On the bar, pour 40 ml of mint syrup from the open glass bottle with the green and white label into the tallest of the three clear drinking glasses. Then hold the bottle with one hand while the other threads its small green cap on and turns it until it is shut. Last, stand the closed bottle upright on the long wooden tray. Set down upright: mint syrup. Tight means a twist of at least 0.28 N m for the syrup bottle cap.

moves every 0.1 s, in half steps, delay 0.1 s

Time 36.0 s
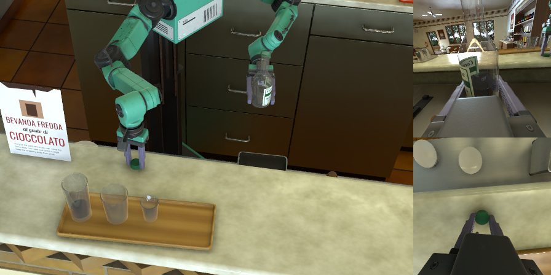C546 R457827542500600500594500466032e436786613 L554817601495514401400500506063e586803727

R522454523500488500500
R539440535500482500500
R554432545500476500500e503478496
R566428551500472500500e501456497 Le501496497
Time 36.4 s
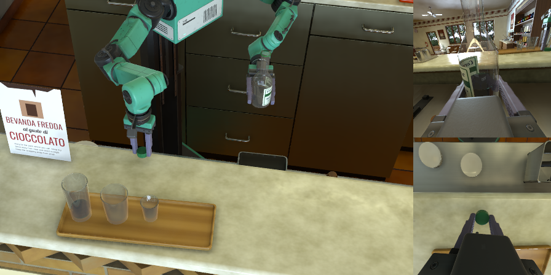C546 R463816547500600499597500477032e437784612 L554817601495514401400500505063e586803727

R569430554502468499500e504444498 Le500496496
R573432556502468499500e511442499
R573432556501468497500e513442500
R573430556501466497500e522436501
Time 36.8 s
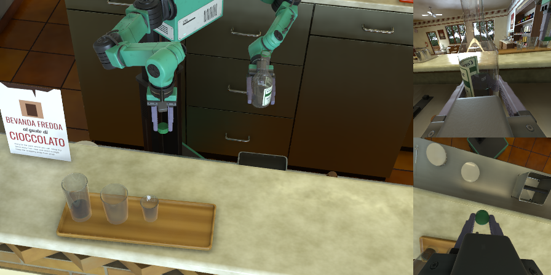C546 R479801558499600499600501501032e436773612 L554817601495514401400500505063e586803727

R578426558502464499500e536436501
R579424560502464499500e547436500
R582426561502464499500e550432507
R582426561500464500500e555432514
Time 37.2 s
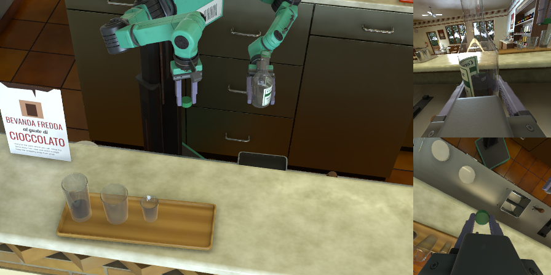C546 R496786570500600500596500528032e443760613 L554816601495514401400500505063e586803727

R579424560499464498500e561436518
R580428562501464497500e567436526
R582432561502464499500e576438535
R584442562500462500500e581450537
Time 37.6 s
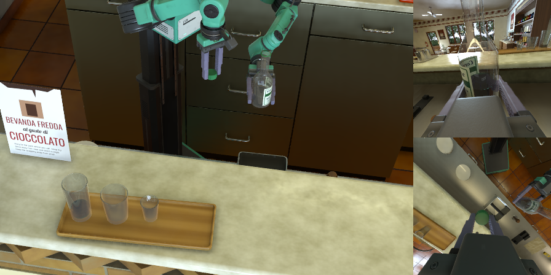C546 R515770582500600500585500553032e455745617 L554817601495514401400500505063e586803727

R588454565499460498500e582462539
R589472567499460498500e579474536
R585490564499460498500e574490530
R579502560499460498500e567502524
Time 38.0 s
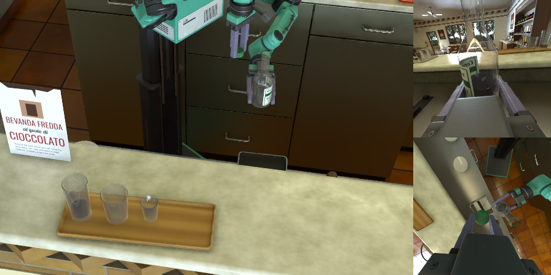C546 R534762596499600500565501576032e473735625 L554816601495514401400500505063e586803727

R570510555500462500500e561506522
R559510545500466500500e557508522
R547506538501472497500e550508521
R531502529501480497500
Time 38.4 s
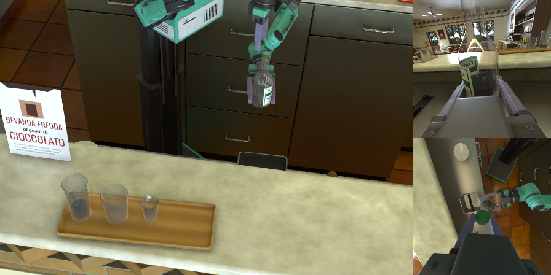C546 R550764606499600500541500591032e486736631 L554816601495514401400500505063e586803727

R518498520500486500500
R508498512500492500500
hold
hold
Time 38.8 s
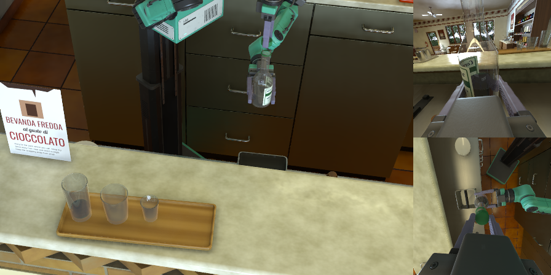C546 R555764609500600500532500595032e492737634 L554816601495514401400500505063e586803727

hold
hold
hold
R495500503
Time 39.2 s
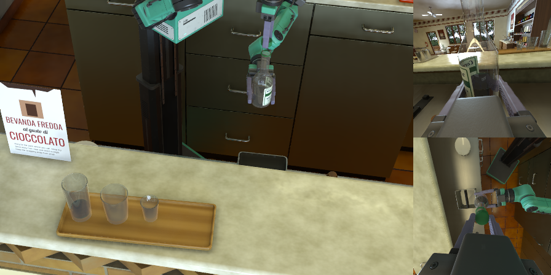C546 R554764609500600500532500595032e492737634 L554816601495514401400500505063e586803727

hold
hold
hold
hold
